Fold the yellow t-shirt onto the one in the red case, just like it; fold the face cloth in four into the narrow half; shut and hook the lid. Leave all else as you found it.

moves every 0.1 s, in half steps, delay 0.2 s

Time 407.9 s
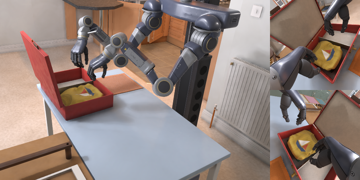C529 R437646585518598501457509410028t515525625i521568625m504568626r487569621l472571609e488648621 L463646548506598517599492509028t515475624i521431625m504431625r488431621l473430609e543639515

B501486501
B503471503
B505459504
B505451504
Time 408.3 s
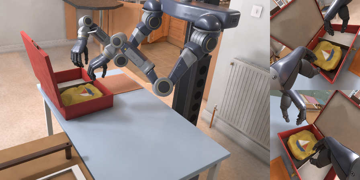C529 R435645587517598501457509410028t515525625i521568625m504568626r487569621l472571609e484648625 L461645550506598517599492509028t515475624i521431625m504431625r488431621l473430609e540639520

B505450504
B505456504
B504467503
B502480502
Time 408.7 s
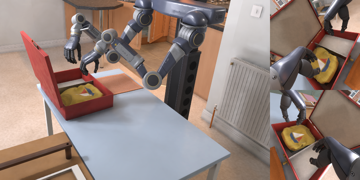C529 R420646603518598501458508410028t515525625i521568625m504568626r487569621l472571609e470648640 L447646567506598516599492511028t515475624i521431625m504431625r488431621l473430609e527639536

hold
hold
hold
hold
